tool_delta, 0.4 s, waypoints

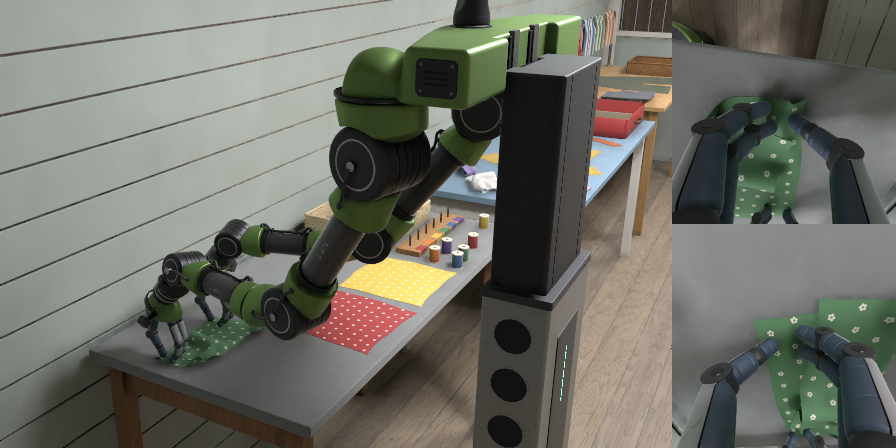R -308 880 1713, 0 100 0, 88 0 -47, 18, tips 0 -14 145, 12 21 147, -12 22 146. L -391 879 1538, 0 100 0, -88 0 47, 14, tips 0 13 146, 12 -22 147, -12 -14 148. Base. Camera 897, 0 35 94, 100 1 0

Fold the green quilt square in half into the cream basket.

R500500503500500500494t500506500i500499500m500500500 L500500502500500500486t500490500i500501500m500503499 B500500500
